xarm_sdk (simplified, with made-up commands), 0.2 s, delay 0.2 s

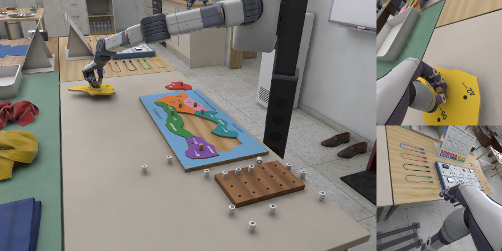R 431 -360 339, 0 0 -100, 100 0 0, 96, tips 15 -12 123, 21 106 124, 4 106 125, -13 107 122, -28 104 102. L 741 265 50, 1 0 -100, -99 15 -1, 5, tips 15 -35 124, 24 -55 125, 6 -56 125, -10 -40 63, -21 -40 57. Base. Camera -122 1441 549, 28 -84 -46, -95 -32 1
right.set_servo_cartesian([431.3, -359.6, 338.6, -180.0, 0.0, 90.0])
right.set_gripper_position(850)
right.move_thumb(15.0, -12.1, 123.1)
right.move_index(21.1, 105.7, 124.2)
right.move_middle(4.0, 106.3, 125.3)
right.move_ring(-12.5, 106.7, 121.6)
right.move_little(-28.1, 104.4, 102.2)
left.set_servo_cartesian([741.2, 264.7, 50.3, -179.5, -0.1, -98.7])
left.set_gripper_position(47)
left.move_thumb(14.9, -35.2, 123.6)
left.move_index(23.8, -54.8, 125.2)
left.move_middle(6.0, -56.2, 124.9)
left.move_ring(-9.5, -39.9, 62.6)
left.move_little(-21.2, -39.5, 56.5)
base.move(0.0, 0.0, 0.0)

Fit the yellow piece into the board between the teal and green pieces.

right.set_servo_cartesian([430.7, -359.7, 338.8, -180.0, 0.0, 90.0])
right.move_thumb(14.9, -12.0, 123.1)
right.move_index(21.1, 105.6, 124.2)
right.move_ring(-12.6, 106.7, 121.6)
left.set_servo_cartesian([657.6, 286.6, 80.9, -179.7, -0.1, -107.1])
left.set_gripper_position(0)
left.move_thumb(16.2, -46.1, 120.1)
left.move_index(22.2, -48.5, 123.0)
left.move_middle(5.8, -51.2, 122.4)
left.move_ring(-9.5, -40.0, 58.6)
left.move_little(-20.4, -40.5, 53.8)
base.move(-0.1, 0.1, 0.0)
